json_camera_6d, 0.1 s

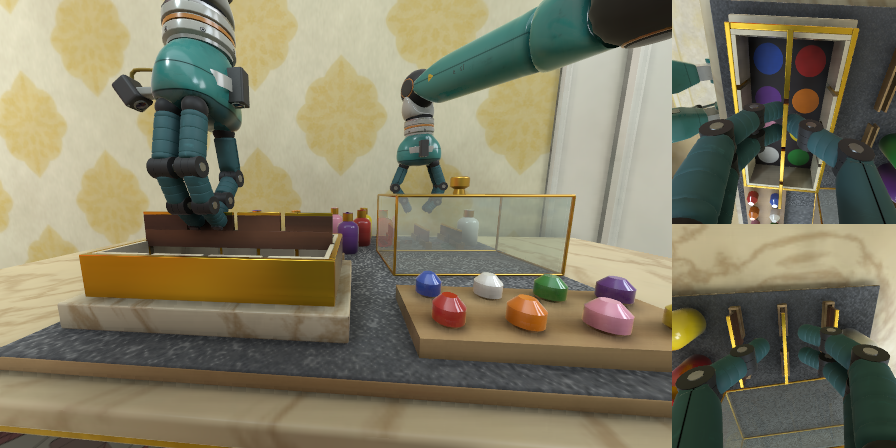R 182 -41 499, 6 98 19, 100 -4 -8, 25, tips 0 -22 145, 12 21 147, -12 21 147. L -125 -10 224, 1 100 8, 8 -8 99, 0, tips 0 9 145, 12 -7 146, -12 -7 146. Base. Head 5 8. Camera 919, 0 -99 -14
{"right": {"position": [0.182, -0.041, 0.499], "rotation": [0.074, -0.195, 0.978, 0.996, -0.040, -0.084], "gripper": 0.025, "thumb": [0.000, -0.022, 0.145], "index": [0.012, 0.021, 0.147], "middle": [-0.012, 0.021, 0.147]}, "left": {"position": [-0.125, -0.010, 0.224], "rotation": [-0.996, 0.008, 0.084, 0.083, -0.076, 0.994], "gripper": 0.000, "thumb": [0.000, 0.009, 0.145], "index": [0.012, -0.007, 0.146], "middle": [-0.012, -0.007, 0.146]}, "base": [0.000, 0.000, 0.000], "head": [0.087, 0.140]}

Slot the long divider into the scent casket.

{"right": {"position": [0.182, -0.042, 0.499], "rotation": [0.074, -0.195, 0.978, 0.996, -0.040, -0.084], "gripper": 0.026, "thumb": [0.000, -0.022, 0.146], "index": [0.012, 0.021, 0.147], "middle": [-0.012, 0.021, 0.147]}, "left": {"position": [-0.124, -0.002, 0.225], "rotation": [-0.996, 0.008, 0.085, 0.084, -0.077, 0.994], "gripper": 0.000, "thumb": [0.000, -0.006, 0.137], "index": [0.012, 0.004, 0.141], "middle": [-0.012, 0.004, 0.141]}, "base": [0.000, 0.000, 0.000], "head": [0.086, 0.139]}
